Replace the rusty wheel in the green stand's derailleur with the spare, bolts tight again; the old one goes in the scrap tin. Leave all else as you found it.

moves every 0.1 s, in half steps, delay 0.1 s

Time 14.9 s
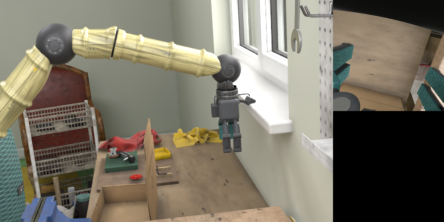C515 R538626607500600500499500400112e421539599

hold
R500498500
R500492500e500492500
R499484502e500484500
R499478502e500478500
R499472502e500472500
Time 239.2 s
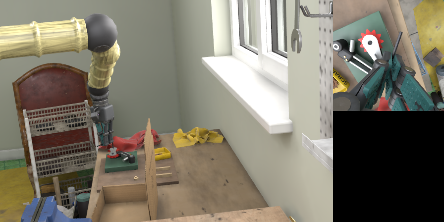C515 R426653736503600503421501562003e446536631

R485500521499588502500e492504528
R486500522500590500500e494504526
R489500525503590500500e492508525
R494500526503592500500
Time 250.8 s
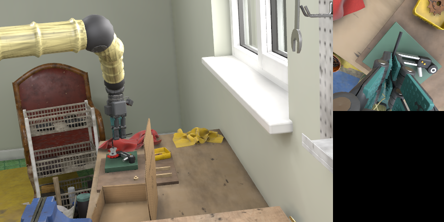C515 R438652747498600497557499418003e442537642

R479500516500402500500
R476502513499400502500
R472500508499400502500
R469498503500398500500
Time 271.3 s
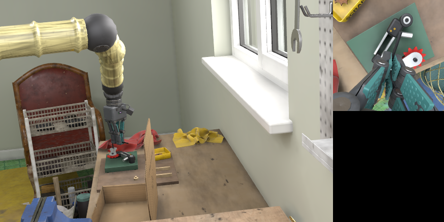C515 R437654737497600502435500424003e446536632

R502498504498488499500
R505498507498476499500
R503498505500482500500
R502498501
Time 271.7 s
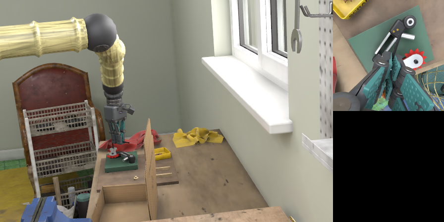C515 R438654737497600501443499418003e445536633

R500496500
R500494500
R500492500
R500494500
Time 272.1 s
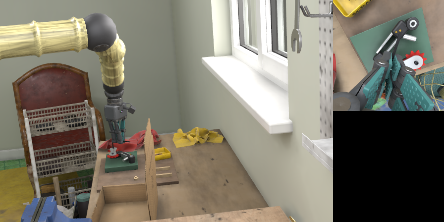C515 R438653738497600501445499417003e445536633

R500496500
hold
hold
hold
R506490500500484500500e502502491
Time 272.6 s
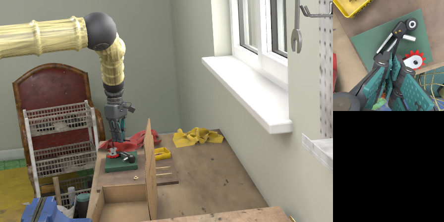C515 R438652738497600501445499417003e445535632

R515482497500466500500e503502490
R537484487500444500500e506502481
R556490477500428500500e506500474
R564498471500422500500e509510468
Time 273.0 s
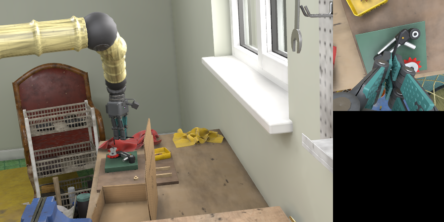C515 R442649736497600501467500405003e446535630

R564498468500422500500e507510470
R565500463500422500500e510510469
R561502462500420500500e506508471
R557502464500420500500e506506474
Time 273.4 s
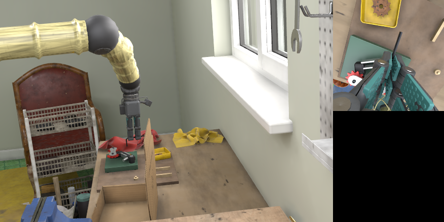C515 R457649729497600499526500403003e448537623

R554500464498422499500
R551500462498422499500
R551500459500424500500
R549512452500430500500
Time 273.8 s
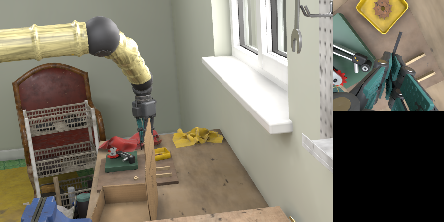C515 R469649722498600498576500435003e449538617

R552520447500436500500
R558530444500446500500e503538453
R558536444500452500500e502544454
R556542443501456498500e502530467
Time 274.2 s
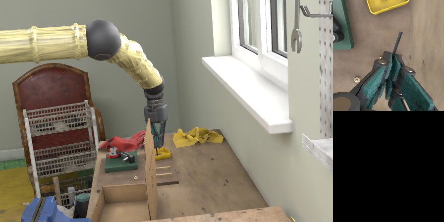C515 R481654710499600497598500478003e450542609

R551542449501462498500e501528474
R535530464503474500500
R517524483503488500500
R502526494501496498500
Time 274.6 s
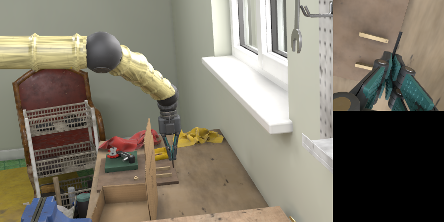C515 R492662700500600499600501506003e450548603

R498528499
R492522501
R486514501
R479506500
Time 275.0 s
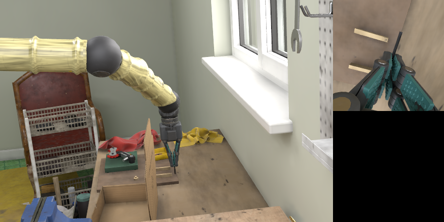C515 R492668699500600499600500507003e450551604

R474504499e501504490
R472504500
R470508498500500503500
R470508498
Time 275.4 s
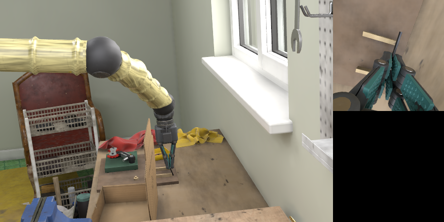C515 R488669699501600499600499508004e450551602

R470504498
R470502498
R470504498
R476510498
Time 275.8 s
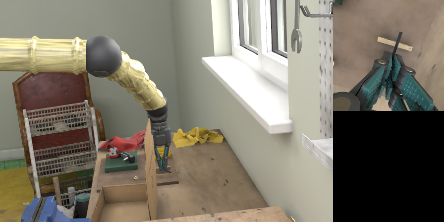C515 R481671698500600500600500508004e450550601

R484512500e498510493
R492516501
R497516500
R500512500
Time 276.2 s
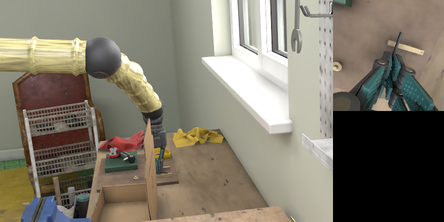C515 R478673698500600499600500508004e450551600

hold
hold
hold
R500500500500500500512
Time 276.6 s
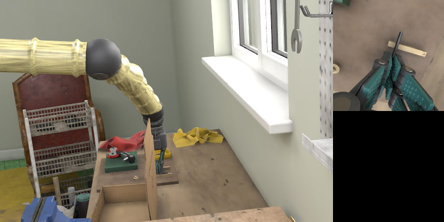C515 R478674698500600499600500508004e450552601

hold
hold
hold
hold
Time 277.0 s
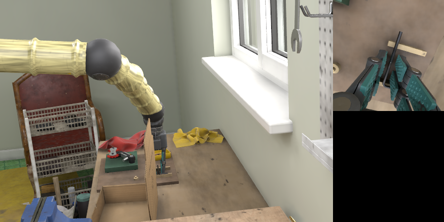C515 R478675698500600499600500508018e450552601

hold
R499488502
R497474500500500500540
R493454499500500500540
R487434497500500500540e504462474
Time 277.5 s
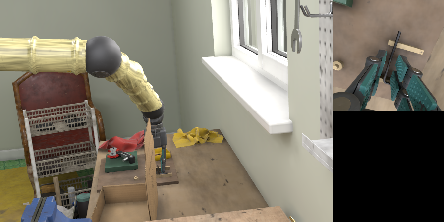C515 R477671698500600499600500508028e450550600

R478412495500500500540e502452460
R471404491500500500540
R469406490500500500540e501446464
R471416491e499456467
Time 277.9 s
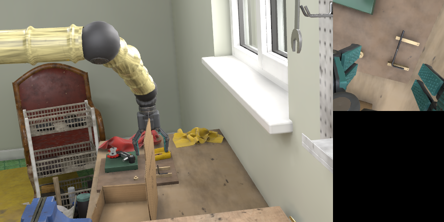C515 R473652696501600500600499508108e451539593

R477438493e498466475
R485460496e499480489
R493480499
hold
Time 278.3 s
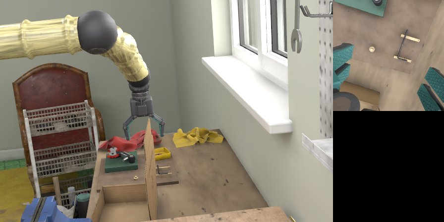C515 R468640694500600500600500508112e451532587

hold
hold
hold
hold
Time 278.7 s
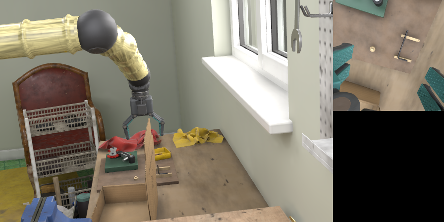C515 R468639695500600500600500507112e451531587

hold
hold
hold
hold
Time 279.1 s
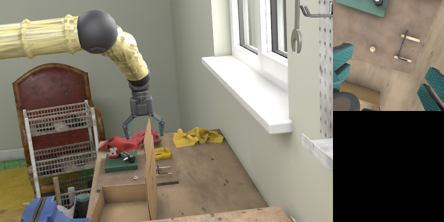C515 R468639695500600500600500508112e451531587

done
